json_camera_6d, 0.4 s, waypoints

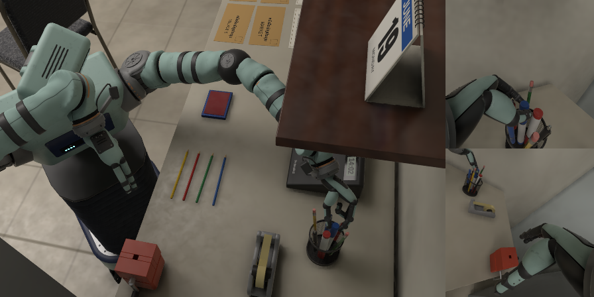R -218 48 924, 9 57 82, 53 67 -52, 81, tips 13 -10 103, 18 89 104, 3 90 105. L 255 175 963, -21 96 16, -95 -24 19, 5, tips 13 -27 104, 13 -52 105, 6 -38 53. Camera 1053, -9 -57 -82
{"right": {"position": [-0.218, 0.048, 0.924], "rotation": [0.845, -0.477, 0.242, 0.528, 0.671, -0.521], "gripper": 0.081, "thumb": [0.013, -0.010, 0.103], "index": [0.018, 0.089, 0.104], "middle": [0.003, 0.090, 0.105]}, "left": {"position": [0.255, 0.175, 0.963], "rotation": [-0.221, 0.110, -0.969, -0.952, -0.240, 0.190], "gripper": 0.005, "thumb": [0.013, -0.027, 0.104], "index": [0.013, -0.052, 0.105], "middle": [0.006, -0.038, 0.053]}}

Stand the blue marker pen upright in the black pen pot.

{"right": {"position": [-0.218, 0.049, 0.925], "rotation": [0.845, -0.477, 0.242, 0.528, 0.671, -0.521], "gripper": 0.081, "thumb": [0.013, -0.010, 0.103], "index": [0.018, 0.089, 0.104], "middle": [0.003, 0.090, 0.105]}, "left": {"position": [0.257, 0.178, 0.968], "rotation": [-0.232, 0.107, -0.967, -0.949, -0.243, 0.201], "gripper": 0.000, "thumb": [0.014, -0.041, 0.099], "index": [0.015, -0.038, 0.100], "middle": [0.005, -0.037, 0.053]}}
